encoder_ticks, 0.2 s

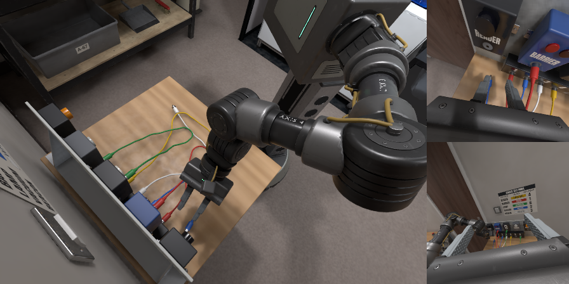R joints 115 40 -52 141 -61 -20 -23, 410 -42 545, 57 82 -7, 81 -58 -8, 110. L joints 115 51 -131 118 -75 -33 18, 536 476 114, 46 42 -78, 68 -74 0, 34. Torso joints 698. Base. Camera 592 605 699, -23 -45 -86, -96 23 14
3354,2500,1462,3657,1353,1823,1786,110,3351,2627,559,3389,1189,1667,2253,34,698,0,0,2048

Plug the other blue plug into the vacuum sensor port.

3355,2499,1461,3658,1352,1822,1787,110,3290,2616,544,3376,1200,1611,2309,34,698,0,0,2048
